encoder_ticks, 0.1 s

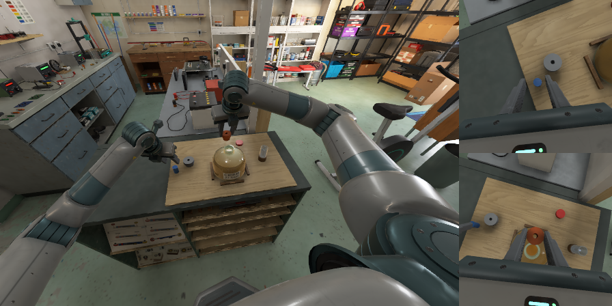R joints 77 43 -65 117 -116 102 70, 646 -227 1095, 42 -4 -91, -9 -100 1, 41. L joints 56 18 -53 102 -137 97 35, 686 34 977, 40 -19 -90, -42 -91 0, 48. Torso joints 767. Camera 133 -32 1497, 67 -27 -69, -38 -93 0
2928,2533,1311,3374,725,3206,2842,41,2688,2255,1448,3210,493,3153,2450,48,767

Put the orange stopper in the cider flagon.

2933,2530,1305,3377,731,3204,2848,31,2689,2255,1449,3210,493,3154,2450,48,767
